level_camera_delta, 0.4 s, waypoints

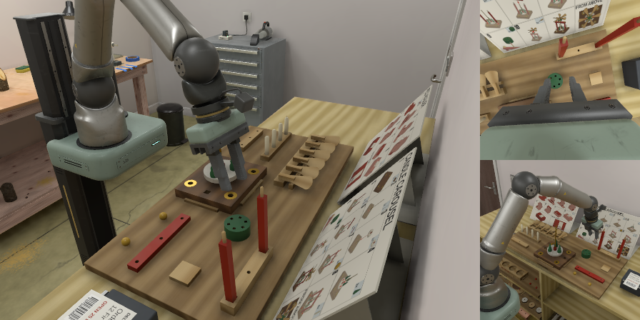R -17 356 577, 26 95 -17, -62 3 -78, 37. Base. Camera 1381, -1 48 88, 100 1 0

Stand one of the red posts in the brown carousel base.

R521518470500482500500 B500500500
